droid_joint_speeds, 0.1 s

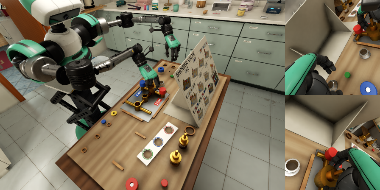R joints 102 7 -99 88 57 -94 111, 539 48 77, 1 1 -100, 87 -49 0, 47, tips 14 14 124, 23 76 125, 6 77 125, -10 41 57, -22 41 51. L joints 95 62 -80 87 101 -61 -24, 596 272 144, 0 0 -100, -70 71 0, 47, tips 15 -15 124, 23 -77 125, 6 -78 125, -10 -40 66, -21 -39 59. Torso joints 203. Base. Camera 738 -545 604, -30 66 -69, 94 34 -8

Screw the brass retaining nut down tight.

[-0.12, -0.68, 0.12, -1.22, 0.52, -0.76, 1.14, 0.67, 0.000, 0.000, 0.000, 0.000, 0.017, 0.010, 0.000, 0.000, 0.000, -0.009, 0.014, -0.015, 0.000, 0.000, 0.000, 0.00, 0.01, 0.00, 0.00, 0.00, 0.00, -0.01, 0.51, 0.000, 0.000, 0.000, 0.000, 0.000, 0.000, 0.000, 0.000, 0.000, 0.000, 0.000, 0.000, 0.000, 0.000, 0.000, 0.001, 0.000, 0.000, 0.00]
